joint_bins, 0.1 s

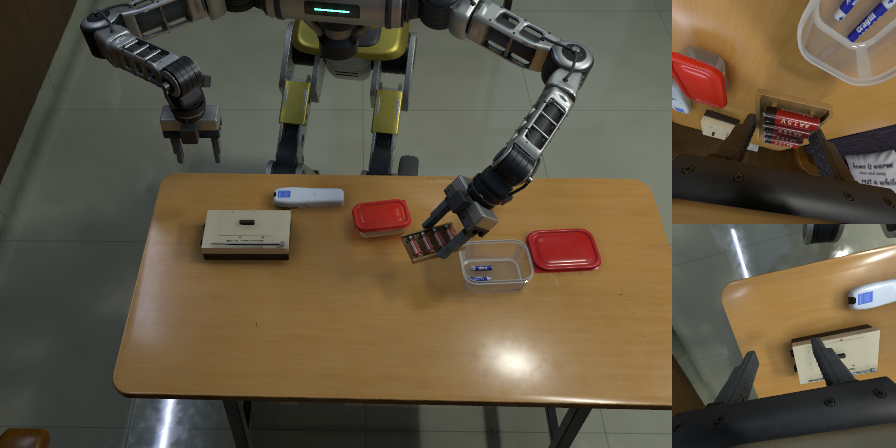R joints 80 57 -73 114 89 -100 48, 400 -234 677, 0 0 -100, -16 99 0, 66. L joints 68 67 -74 93 110 -57 -48, 505 269 630, 29 -57 -77, 89 46 -1, 65. Torso joints 104. Base. Camera 1411 232 1755, -63 -11 -77, -16 99 -1

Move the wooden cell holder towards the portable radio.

128 128 128 128 128 128 128 154 128 127 128 127 128 127 127 143 128 128 128 128
